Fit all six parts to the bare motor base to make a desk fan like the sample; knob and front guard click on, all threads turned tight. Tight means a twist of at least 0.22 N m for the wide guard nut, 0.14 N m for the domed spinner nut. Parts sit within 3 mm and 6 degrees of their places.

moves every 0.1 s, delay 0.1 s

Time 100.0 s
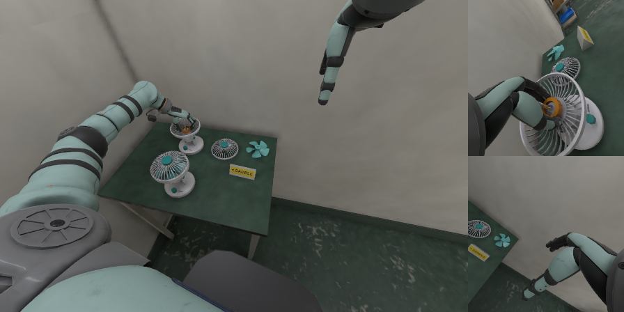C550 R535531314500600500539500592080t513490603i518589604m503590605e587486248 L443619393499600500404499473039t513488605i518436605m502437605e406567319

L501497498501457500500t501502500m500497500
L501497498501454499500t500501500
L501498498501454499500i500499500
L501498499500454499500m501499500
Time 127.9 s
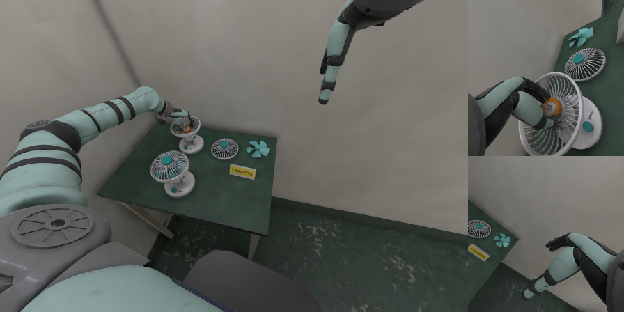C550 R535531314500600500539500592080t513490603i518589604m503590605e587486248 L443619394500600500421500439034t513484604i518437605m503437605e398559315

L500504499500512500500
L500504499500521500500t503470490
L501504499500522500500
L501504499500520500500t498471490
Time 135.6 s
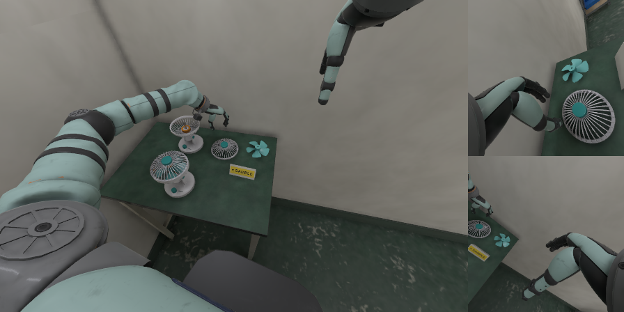C550 R535531314500600500539500592080t513490603i518589604m503590605e587486248 L484615389500600500411500454044t513489604i518433605m504433605e415560325

L550515492
L550515492501499500500
L549516491501499500500
L548517492501499500500e542509505
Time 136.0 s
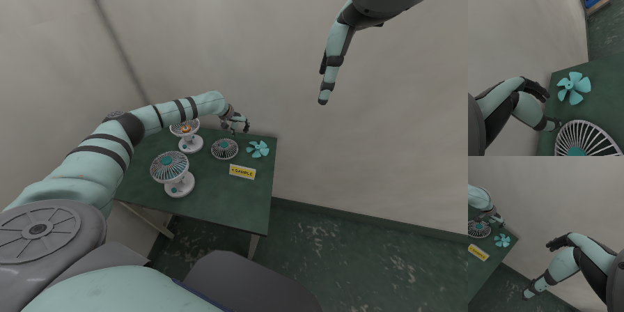C550 R535531314500600500539500592080t513490603i518589604m503590605e587486248 L506623386500600499412499452044t513489604i518433605m504433605e430566329

L540519493501499500500
L530519494501499500500
L516512496501497500500
L505503498501495500500
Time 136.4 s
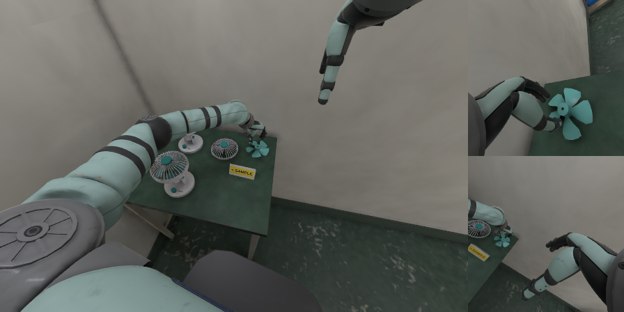C550 R535531314500600500539500592080t513490603i518589604m503590605e587486248 L523631383499600500413499451044t513489604i518433605m504433605e446570330

hold
L499498499
hold
hold
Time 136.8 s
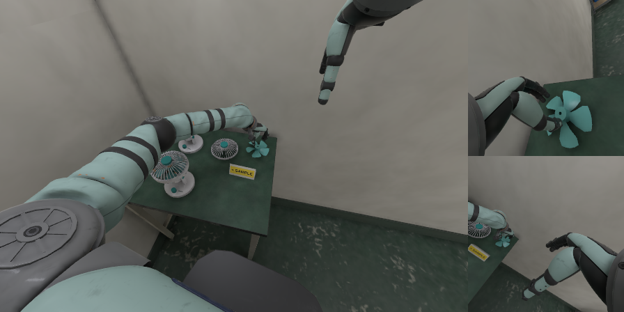C550 R535531314500600500539500592080t513490603i518589604m503590605e587486248 L525633383499600500415500447044t513489604i518433605m504433605e447570330

L499508499
L498518499
L498519499
L499515499500499499500
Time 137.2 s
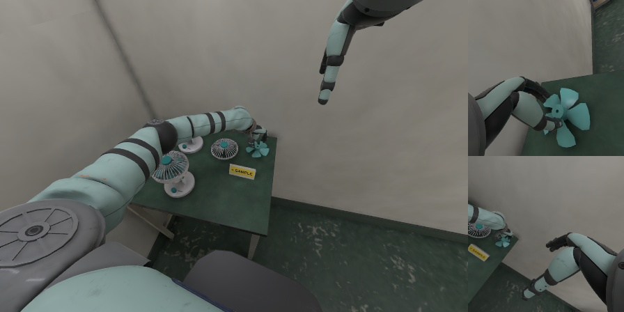C550 R535531314500600500539500592080t513490603i518589604m503590605e587486248 L524637383499600500415500448044t513489604i518433605m504433605e448573329

L500508498
L500501498500500500500
hold
hold
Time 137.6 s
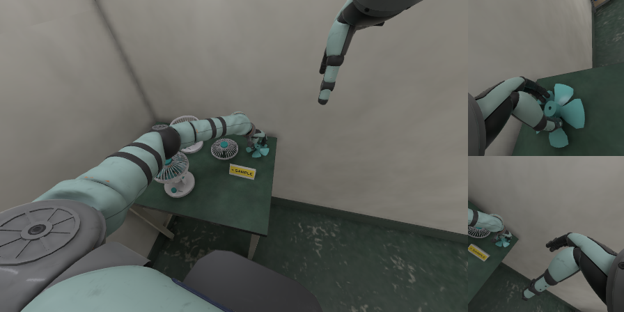C550 R535531314500600500539500592080t513490603i518589604m503590605e587486248 L524641383500600500415500447044t513489604i518433605m504433605e449575328

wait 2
Lt500495500i499505500m500505500
hold
Li500505500m500505500
Lt500495500i500505500m500505500
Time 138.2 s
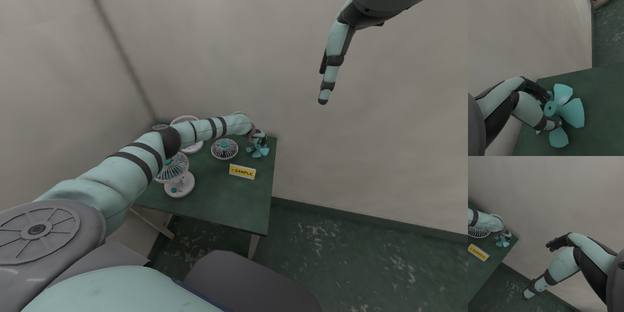C550 R535531314500600500539500592080t513490603i518589604m503590605e587486248 L524641383500600500415500447039t513487605i518436605m504436605e449575328

Li500505500m500505500
Lt500496500i500505500m500505500
Lt500496500i500505500m500506500
Lt500495500i500505500m500506500
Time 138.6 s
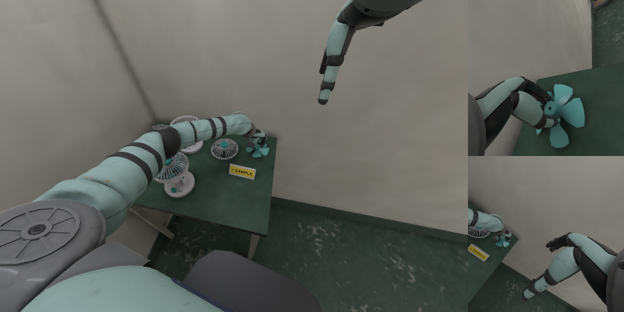C550 R535531314500600500539500592080t513490603i518589604m503590605e587486248 L524641383500600500415500447030t513483605i518441605m504440605e449575328

Lt500495500i500505500m500506500
Lt500499500i500505500m500505500
Lt500498500i500501500m500501500
Lt501491498i500505498m500502499
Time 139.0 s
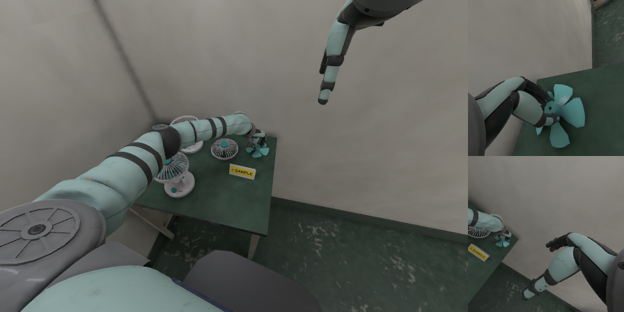C550 R535531314500600500539500592080t513490603i518589604m503590605e587486248 L524641383500600500415500447022t513481605i518445606m504446606e449575328

Lt502482495i499510496m500504498
Lt502477493i499513495m500506497
L499490499
L499474499500498500500i500514496m500507498
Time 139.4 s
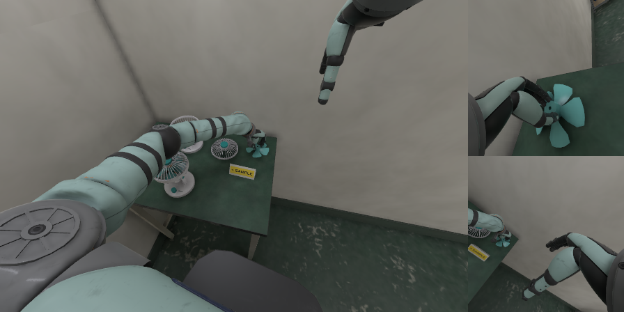C550 R535531314500600500539500592080t513490603i518589604m503590605e587486248 L524641383500600500415500447020t513479604i517446605m504446605e449575328

L495461499500497500500
L486455500500496500500
L476457501500495500500
L466465503500495500500e468477501
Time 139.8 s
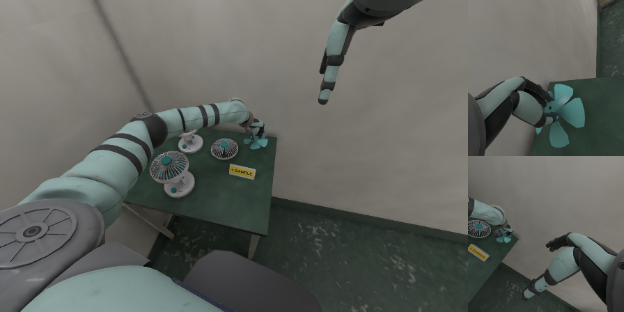C550 R535531314500600500539500592080t513490603i518589604m503590605e587486248 L520625383500600501418500443019t512479604i519446606m503447605e442567330

L458473505499495500500
L454479506499495500500
L453482505500495500500
L452483505499495500500
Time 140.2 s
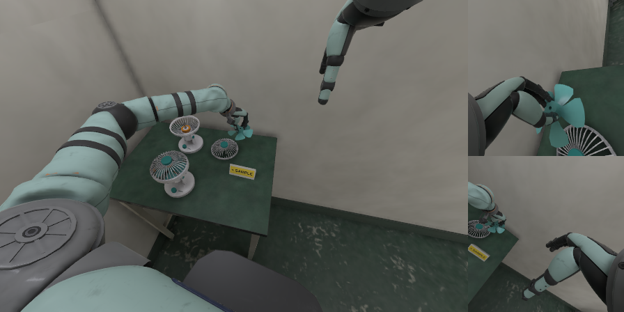C550 R535531314500600500539500592080t513490603i518589604m503590605e587486248 L501614386500600501423501436019t512479604i519446606m503447605e426559330

L452483505499495500500
L453484505500495501500
L454483506500495501500
L453483506500495500500
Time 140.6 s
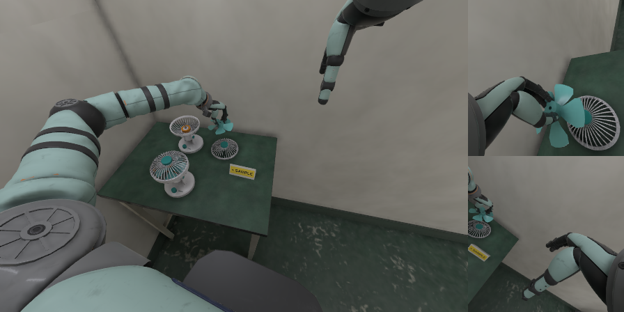C550 R535531314500600500539500592080t513490603i518589604m503590605e587486248 L480607389500600501428500431019t512479604i519446606m503447605e411553325

L453483505500495500500
L453484505500495500500
L454484505500495500500
L453487505499495501500
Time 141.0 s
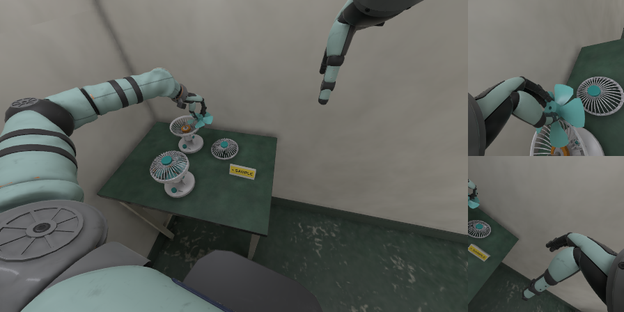C550 R535531314500600500539500592080t513490603i518589604m503590605e587486248 L459601393501600501434501425019t512479604i519446606m503447605e401548318

L459496505500495501500e490493491
L471511503500496500500
L484514501500496500500
L494508500500495501500
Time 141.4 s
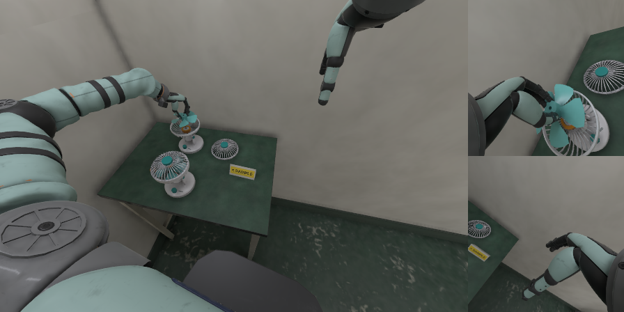C550 R535531314500600500539500592080t513490603i518589604m503590605e588486248 L443603395500600500439500421019t512479604i519446606m503447605e395546314

L499501499500496501500
L501498498500498500500
Lt503479493i498514494
hold
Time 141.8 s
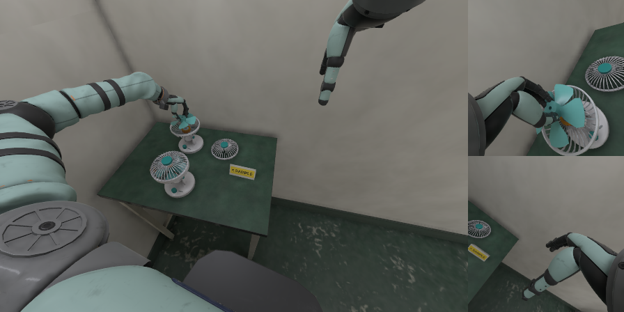C550 R535531314500600500539500592080t513490603i518589604m503590605e587486248 L442604396500600500443500418019t512479604i519446606m503447605e395546313

hold
L501500499
L501501499
L501501499
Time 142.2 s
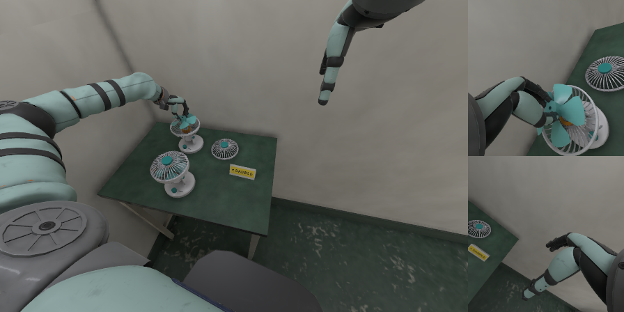C550 R535531314500600500539500592080t513490603i518589604m503590605e587486248 L442605396500600500443500418019t513478604i517446605m503447605e395546313

L501502498
L500502498
L500503498
L501507498
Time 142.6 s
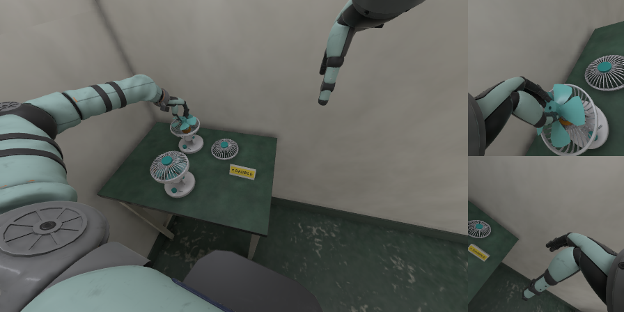C550 R535531314500600500539500592080t513490603i518589604m503590605e587486248 L442606396500600500443500418019t513478604i517446605m503447605e395547313

L501510499
L501510499
L501509498
L501507498
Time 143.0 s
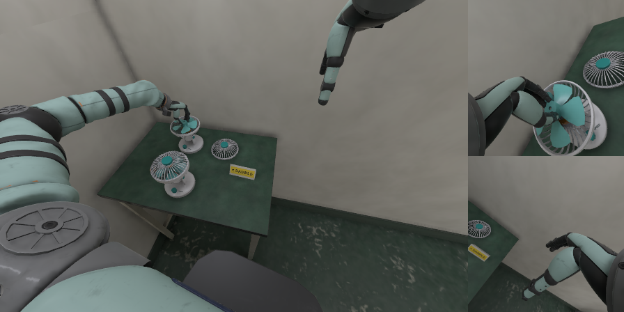C550 R535531314500600500539500592080t513490603i518589604m503590605e588486248 L442611396500600500443500418019t513479604i517446605m503447605e396549314

L501504499
L501501499
hold
Lt501480493i500514495
hold
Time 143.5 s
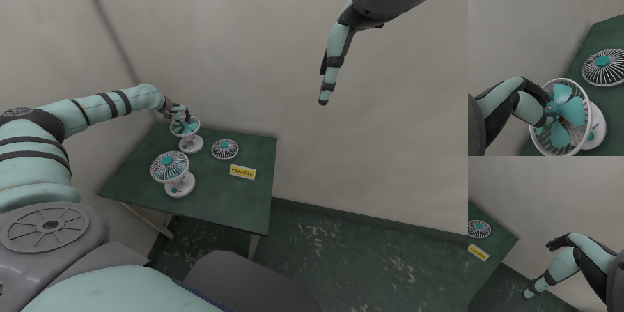C550 R535531314500600500539500592080t513490603i518589604m503590605e588486248 L442613396500600500443500418019t513479604i517446605m503447605e396551314

Lt501484496i500511497m501504498
Lt501495499i499504499m500502499
L501497498t501500500i499499500m500499500
Lt501501500i499498500m500499500
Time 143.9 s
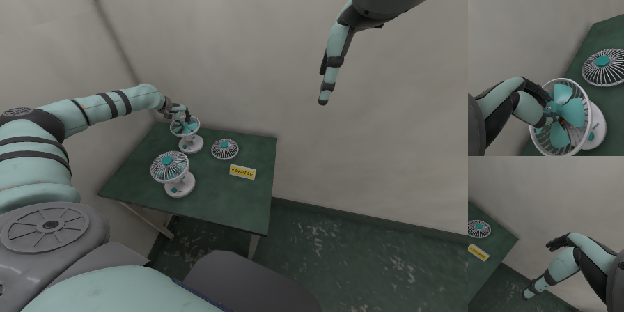C550 R535531314500600500539500592080t513490603i518589604m503590605e588486248 L442613396500600500443500418020t513479604i518446605m504447605e396551314

L500495498t501501500i500498500m500498500
L494487492500501500500t500502500i500498500m500498500
L487480484500503500500t500505500i500494500m500492500
L477487473500506500500i500492500m500490500
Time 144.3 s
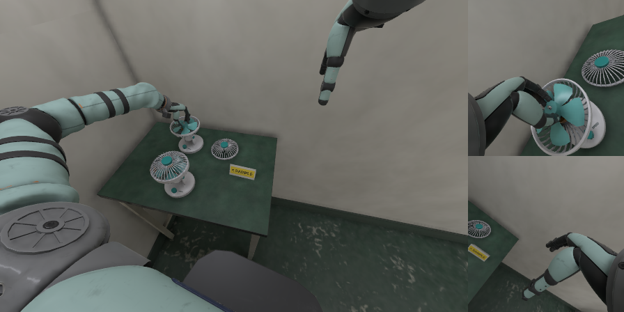C550 R535531314500600499539500592080t513490603i518589604m503590605e587486248 L441611394500600500442500418025t513481604i517442606m503444605e394549312

L469498465500509500500i500494500
L467505463500510500500m500497500
L467509463500510500500
L467510463499510500500
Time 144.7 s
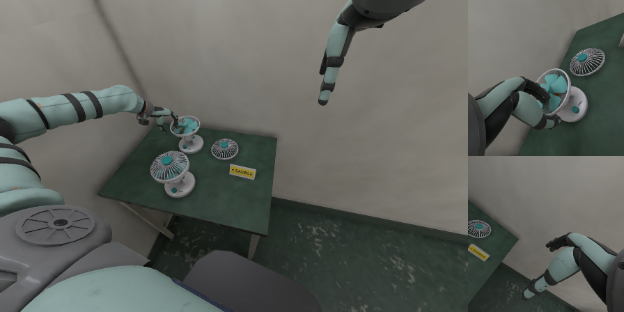C550 R535531314500600500539500592080t513490603i518589604m503590605e588486248 L429609382500600501433501426038t513486604i517436605m503435605e385542302

L469509465499510500500
L478507474499507500500
L486505483499505500500
L489505487500504500500
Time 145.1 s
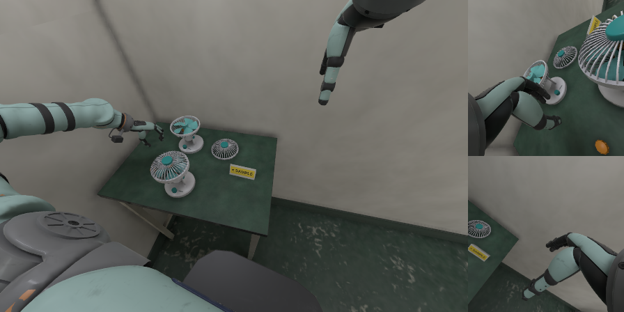C550 R535531314500600500539500592080t513490603i518589604m503590605e588486248 L416614368500600501424500435037t513486604i517436605m503436605e381534293

L489505489500503500500
L490505488499503500500
L491506487500503500500e497504495
L488517485500506500500e493517493
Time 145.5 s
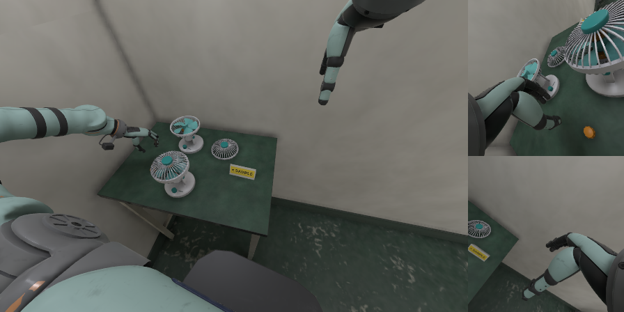C550 R535531314500600500539500592080t513490603i518589604m503590605e588486248 L411617363500600500420500440037t513486604i517436605m503436605e380533291

L485531482500508500500e490530492
L488536486500508500500e490541493
Re499500501 L494536493500508500500e494547496
L499523498500507501500e498537498
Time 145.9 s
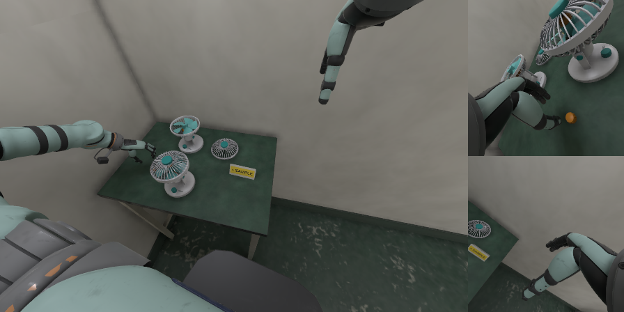C550 R535531314500600500539500592080t513490603i518589604m503590605e588486248 L405629357500600500414501448037t513486604i517436605m503436605e376544288

L501508499500506501500
L502500498500504501500
hold
hold
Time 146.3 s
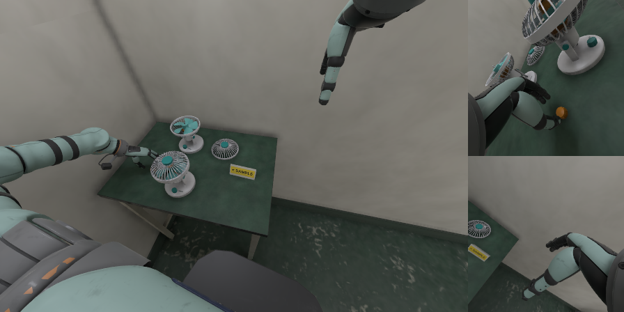C550 R535531314500600500539500592080t513490603i518589604m503590605e588486248 L405636357500600500410500457037t513486604i517436605m503436605e376555287

hold
L500508499
L500517498500500499500e501525497
L500518498e502529497
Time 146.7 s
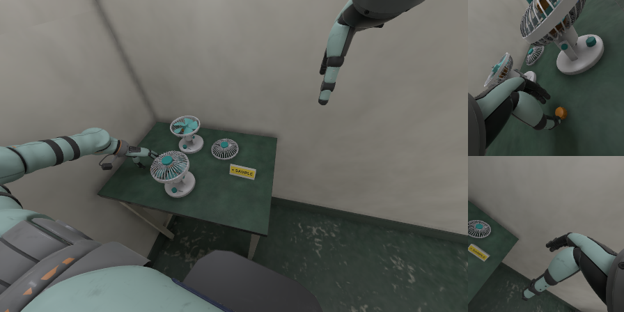C550 R535531314500600500539500592080t513490603i518589604m503590605e588486248 L405638357500600500410500457037t513486604i517436605m503436605e376556287

L500515499e503523498
L501507499e502514498
hold
hold
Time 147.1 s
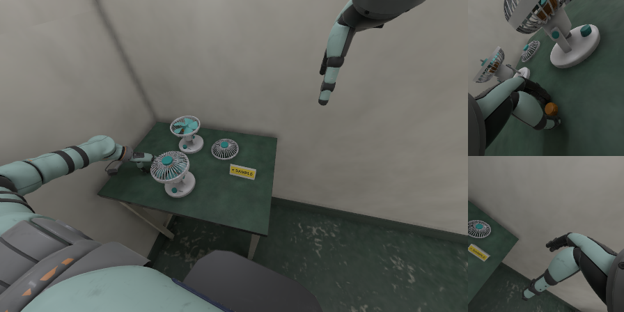C550 R535531314500600500539500592080t513490603i518589604m503590605e588486248 L405645357501600500410501457037t513486604i517436605m503436605e377566286

L500498499
Lt500496500i500503500m500503500
Lt500494500i500505500m500505500
Li500505500m500505500
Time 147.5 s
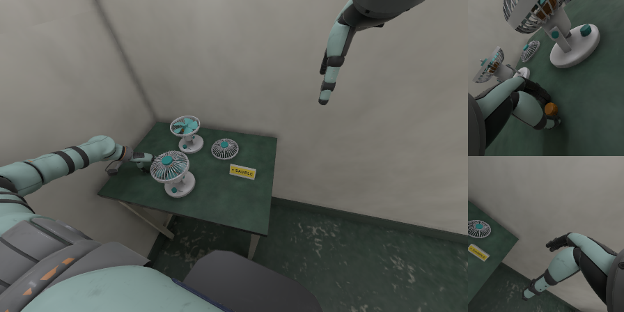C550 R535531314500600500539500592080t513490603i518589604m503590605e588486248 L405645357501600500410500457035t513484604i517437605m503437605e377566286

Lt500495500i500505500m500505500
Lt500496500i500505500m500505500
Lt500496500i500505500m500505500
Lt500496500i500505500m500505500
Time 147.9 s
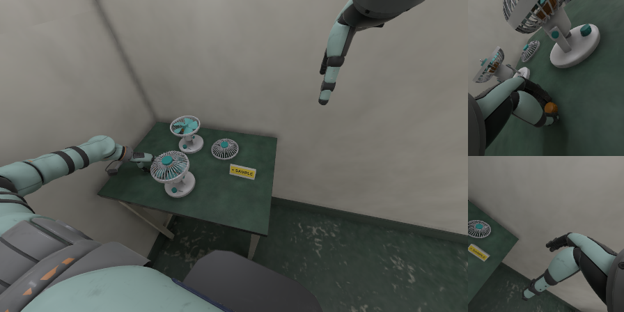C550 R535531314500600500539500592080t513490603i518589604m503590605e588486248 L405645357500600500410500457023t513479605i517443605m503443605e377566286

Lt500496500i500506500m500505500
Lt499500500i500501500m500501500
Lt500493498i500505498m500502499
Lt501485495i500509496m500504497
Lt502480493i500511496m500506497
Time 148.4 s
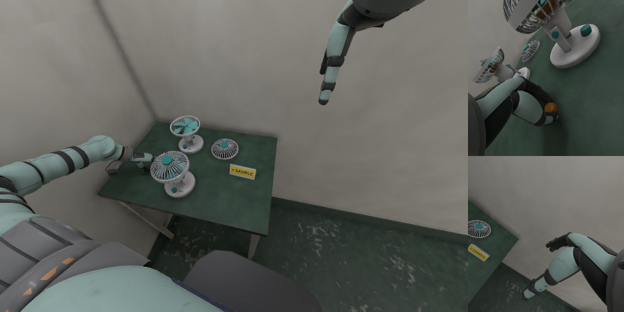C550 R535531314500600500539500592080t513490603i518589604m503590605e588486248 L405645357500600500410500457019t513478605i517446606m503446606e377566286

L501495499
L500481499500497500500i499512496m501507498
L500467499500493500500
L502457499500488500500e492467490
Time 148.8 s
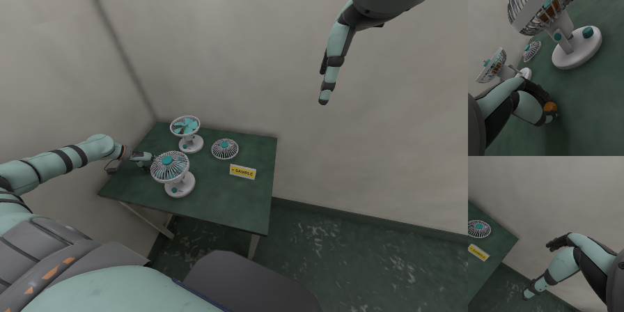C550 R535531314500600500539500592080t513490603i518589604m503590605e588486248 L405641357500600500411500455016t513475604i518447605m503446605e376563285

Re500501501 L504452501500485500500e494463489
L509453507500485500500e500462498
L516457515500484500500e505464505
L524466523500484500500e512469518
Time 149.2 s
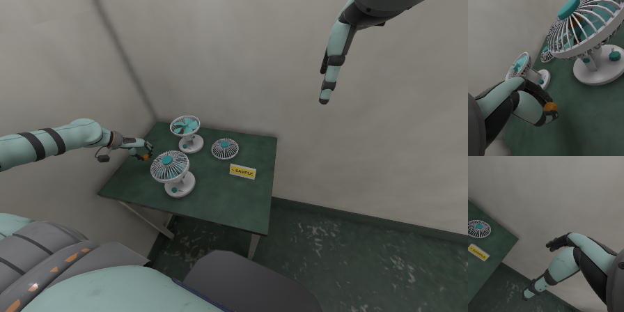C550 R535531314500600500539500592080t513490603i518589604m503590605e588486248 L407622359500600500422500437016t513475604i518447605m503446605e374545282

L528473528500484500500e513482522
L529480531500484500500
L532484533501484499500
L533486534501484499500
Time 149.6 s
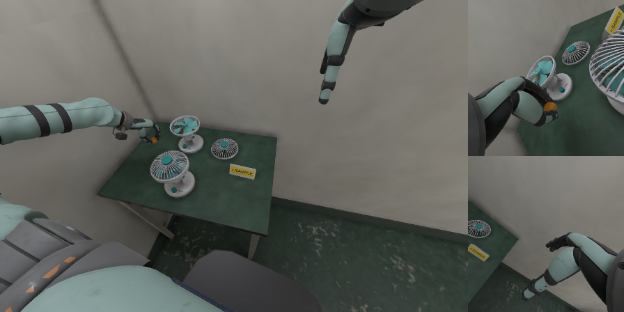C550 R535531314500600500539500592080t513490603i518589604m503590605e587486248 L418610371499600499440499420016t513475604i518447605m503446605e378538290

L533487534501484500500
L534488534501484501500
L534491533501484501500
L529499527501485500500
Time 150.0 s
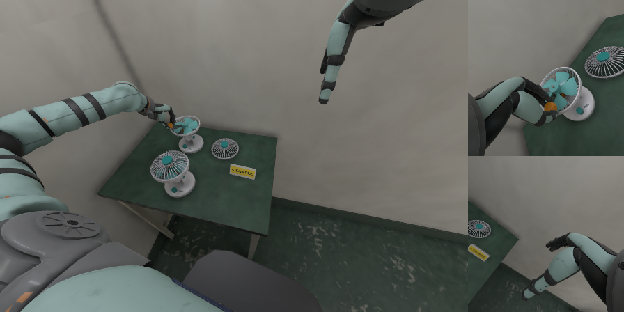C550 R535531314500600500539500592080t513490603i518589604m503590605e588486248 L433605386500600499461499408016t513475604i518447605m503446605e385551303

L522506520501487500500
L512505510501491501500
L504502502501494501500
L501500498501496500500
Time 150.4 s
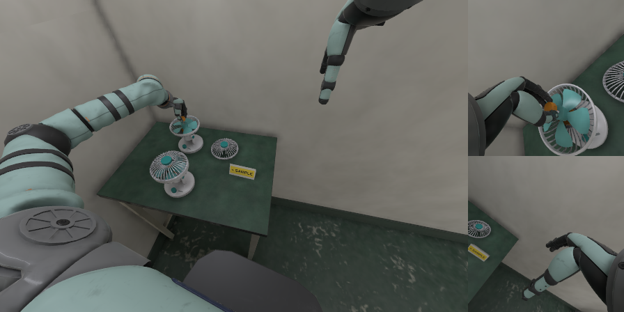C550 R535531314500600500539500592080t513490603i518589604m503590605e587486248 L442606395500600500480500402016t513475604i518447605m503446605e394559312

L500499498
hold
hold
hold
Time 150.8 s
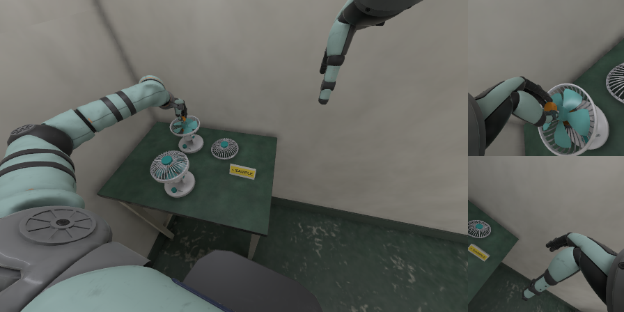C550 R535531314500600500539500592080t513490603i518589604m503590605e587486248 L442606396500600501483501401016t513475604i518447605m503446605e395559312

hold
L501500497
L502501496500499500500
L502502497500494500500
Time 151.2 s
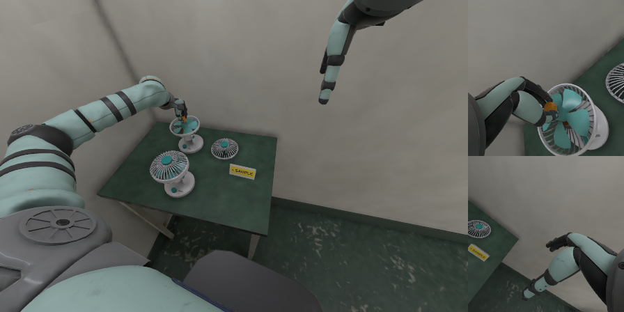C550 R535531314500600500539500592080t513490603i518589604m503590605e587486248 L442607395500600501483501401016t513475604i518447605m503446605e394559312

L501502498500488500500
L501501499500485500500
L501501499500484500500
L500501499500484501500
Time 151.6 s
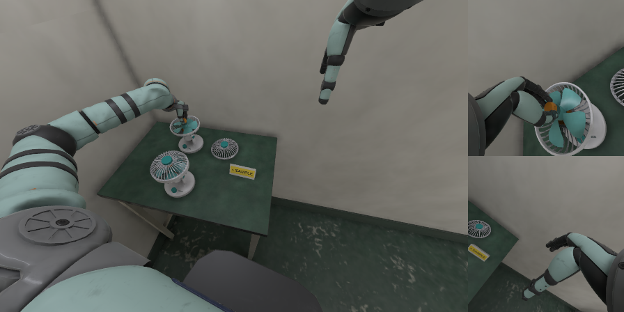C550 R535531314500600500539500592080t513490603i518589604m503590605e587486248 L443608395500600500499500400016t513475604i518447605m503446605e396560313

L500501499500485501500
L501501499500491500500
hold
hold
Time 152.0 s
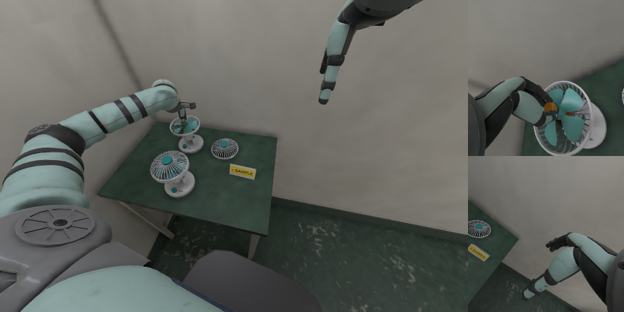C550 R535531314500600500539500592080t513490603i518589604m503590605e587486248 L442609395500600500519500402016t513475604i518447605m503446605e398562315

L501499498500512500500
L501499498500524500500
L501499497500534500500
L501499497500540500500
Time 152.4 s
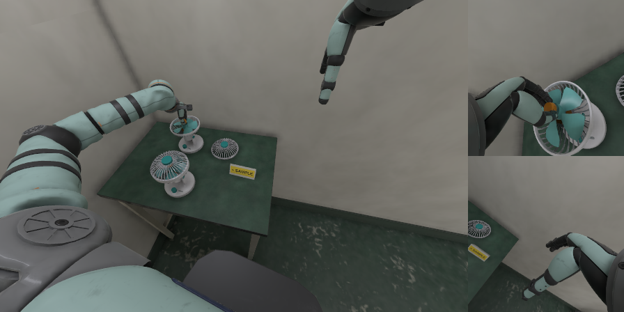C550 R535531314500600500539500592080t513490603i518589604m503590605e587486248 L442610395500600500502500400016t513475604i518447605m503446605e396561313

L500499498500542500500
L500499498500543499500t503483494m501508496
L500499498500543499500
L500499498500543500500
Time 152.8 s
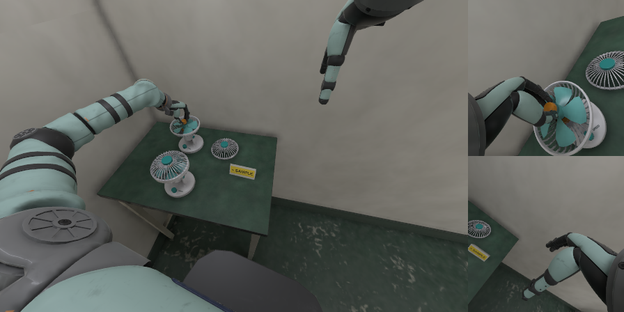C550 R535531314500600500539500592080t513490603i518589604m503590605e588486248 L442610395500600500442500418016t513475604i518447605m503446605e395562312

L500498498500543500500
L500499498500542500500
L500499498500536500500
L500498498500528501500
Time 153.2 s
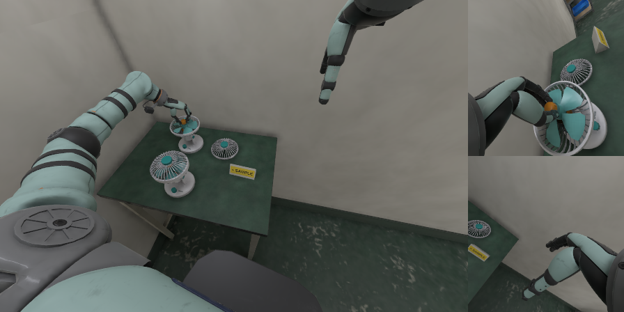C550 R535531314500600500539500592080t513490603i518589604m503590605e587486248 L442610395501600500404501471016t515476604i518447605m504447604e406566319

L500498498500516501500
Lt500482494m500506498
hold
L500498498500500501500
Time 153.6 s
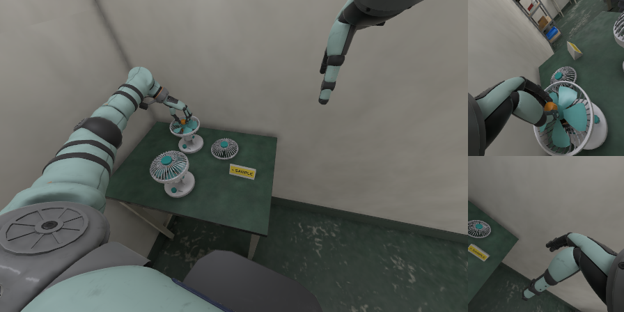C550 R535531314500600500539500592080t513490603i518589604m503590605e587486248 L442610395501600500400501498016t515476604i518447605m504447604e415565324

hold
hold
L501498498500498500500t499487496i499509497m500505498
L501498499500495500500t500495499i500503499m500502499
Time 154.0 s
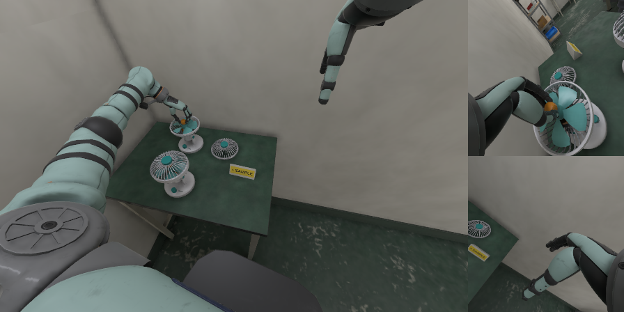C550 R535531314500600500539500592080t513490603i518589604m503590605e587486248 L442610395500600500400500498016t515476604i518447605m503447605e415564325

L501498499500490500500t500501500i500499500m500499500
L502497499500484500500t500501500i500499500m500498500
L501498500500471501500t500501500i500498500m500498500
L501498499500457501500t501501500i500497500m500497500
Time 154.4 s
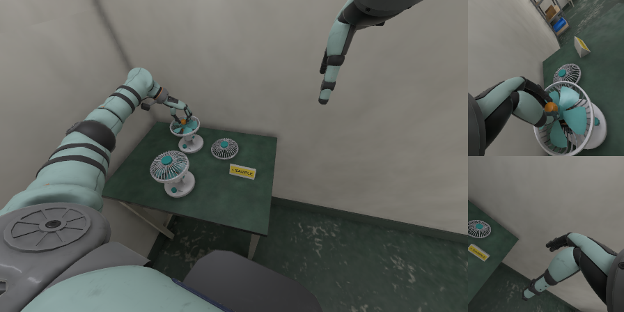C550 R535531314500600500539500592080t513490603i518589604m503590605e587486248 L442609395500600500402500482020t514478604i518446605m503446605e410566322

L501497498501452500500t501503500i500496500m500496500
L501497498501452499500t501503499
L501498498501451499500t500502500i500497500m500497500
L502499499501451499500t499500500
